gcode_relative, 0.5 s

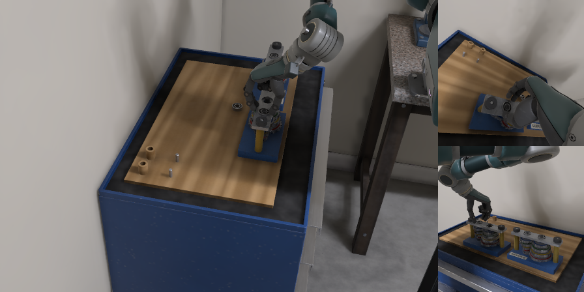R 425 -89 125, 0 0 -100, 96 -29 0, 29, tips 14 25 124, 24 69 125, 6 69 126, -10 40 62, -21 39 57. Base. Camera 334 950 831, 14 -77 -62, -98 -21 3

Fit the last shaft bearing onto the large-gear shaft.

G91 G1 X-1.1 Y-4.4 Z-0.2 A0.0 B0.0 C0.0 S31.9
M100 (thumb) 0.8 -3.5 -0.1
M100 (index) 0.0 2.9 0.0
M100 (middle) 0.0 2.6 -1.0
M100 (ring) 0.1 0.0 1.5
M100 (little) 0.1 0.6 2.3
